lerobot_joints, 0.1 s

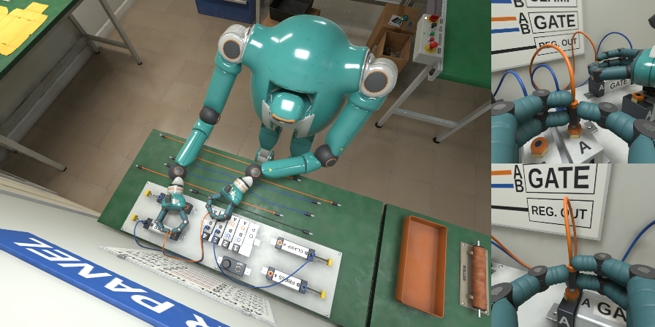R joints 29 19 3 74 81 -22 22, 680 -259 90, 94 34 -7, 35 -93 9, 4, tips 0 -13 130, 12 6 130, -12 10 132. L joints 38 0 -47 78 -48 -35 151, 566 -147 89, 90 -42 -10, -43 -89 -15, 5, tips 0 12 130, 12 -9 131, -12 -11 131. Torso joints 483. Base. Camera 651 75 955, -35 -19 -92, -36 93 -5
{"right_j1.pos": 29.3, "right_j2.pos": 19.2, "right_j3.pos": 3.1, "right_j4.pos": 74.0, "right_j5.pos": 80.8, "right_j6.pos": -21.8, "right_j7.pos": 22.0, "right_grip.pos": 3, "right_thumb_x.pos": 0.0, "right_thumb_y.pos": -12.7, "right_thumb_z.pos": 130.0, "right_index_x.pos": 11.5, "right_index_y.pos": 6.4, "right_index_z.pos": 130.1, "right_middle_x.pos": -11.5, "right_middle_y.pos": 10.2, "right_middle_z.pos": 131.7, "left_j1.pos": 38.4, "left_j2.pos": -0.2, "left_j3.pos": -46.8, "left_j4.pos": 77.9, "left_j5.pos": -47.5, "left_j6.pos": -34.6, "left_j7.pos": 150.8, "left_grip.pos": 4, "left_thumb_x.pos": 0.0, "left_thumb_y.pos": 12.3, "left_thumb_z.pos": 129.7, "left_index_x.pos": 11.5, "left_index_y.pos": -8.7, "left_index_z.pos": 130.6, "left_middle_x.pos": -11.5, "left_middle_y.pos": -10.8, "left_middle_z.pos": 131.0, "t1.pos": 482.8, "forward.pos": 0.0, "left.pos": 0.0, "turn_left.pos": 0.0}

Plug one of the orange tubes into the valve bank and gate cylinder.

{"right_j1.pos": 29.6, "right_j2.pos": 18.8, "right_j3.pos": 3.4, "right_j4.pos": 72.6, "right_j5.pos": 83.0, "right_j6.pos": -21.9, "right_j7.pos": 19.1, "right_grip.pos": 0, "right_thumb_x.pos": 0.0, "right_thumb_y.pos": 6.2, "right_thumb_z.pos": 116.0, "right_index_x.pos": 11.5, "right_index_y.pos": -7.2, "right_index_z.pos": 121.2, "right_middle_x.pos": -11.5, "right_middle_y.pos": -7.8, "right_middle_z.pos": 120.8, "left_j1.pos": 36.9, "left_j2.pos": -1.6, "left_j3.pos": -44.7, "left_j4.pos": 76.6, "left_j5.pos": -49.4, "left_j6.pos": -32.3, "left_j7.pos": 149.9, "left_grip.pos": 0, "left_thumb_x.pos": 0.0, "left_thumb_y.pos": -5.5, "left_thumb_z.pos": 116.6, "left_index_x.pos": 11.5, "left_index_y.pos": 5.3, "left_index_z.pos": 121.6, "left_middle_x.pos": -11.5, "left_middle_y.pos": 6.2, "left_middle_z.pos": 121.0, "t1.pos": 482.5, "forward.pos": 0.0, "left.pos": 0.0, "turn_left.pos": 0.0}
